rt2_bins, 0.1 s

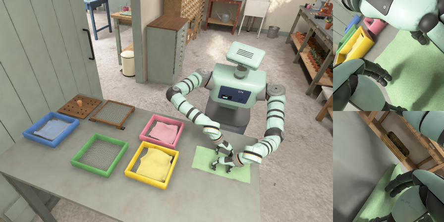R 555 7 25, 0 0 -100, 0 100 0, 52, tips 13 7 105, 18 71 105, 3 72 105. L 653 7 24, 0 0 -100, 0 100 0, 52, tips 13 -7 105, 18 -71 105, 3 -71 105. Base. Camera 1296 -103 858, -74 -23 -63, -33 94 4

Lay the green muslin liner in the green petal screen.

0 128 128 126 128 128 128 92 128 128 128 128 128 128 128 128 128 128 128 126 128 128 128 91 128 128 128 128 128 128 128 128 128 128 128 128
